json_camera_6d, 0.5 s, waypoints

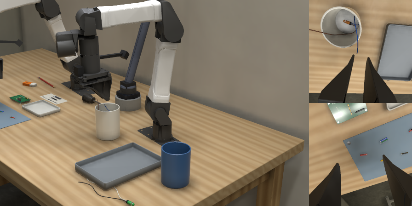R -592 -109 1804, -2 96 27, 57 23 -78, 75. L -152 -22 1485, 2 93 37, 58 29 -76, 22. Camera 681, 1 -93 -36
{"right": {"position": [-0.592, -0.109, 1.804], "rotation": [0.818, -0.143, 0.557, 0.575, 0.233, -0.784], "gripper": 0.075}, "left": {"position": [-0.152, -0.022, 1.485], "rotation": [0.815, -0.228, 0.533, 0.580, 0.288, -0.762], "gripper": 0.022}}

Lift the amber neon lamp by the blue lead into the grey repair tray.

{"right": {"position": [-0.592, -0.109, 1.804], "rotation": [0.818, -0.143, 0.557, 0.575, 0.233, -0.784], "gripper": 0.075}, "left": {"position": [-0.152, 0.005, 1.500], "rotation": [0.823, -0.234, 0.518, 0.567, 0.287, -0.772], "gripper": 0.022}}
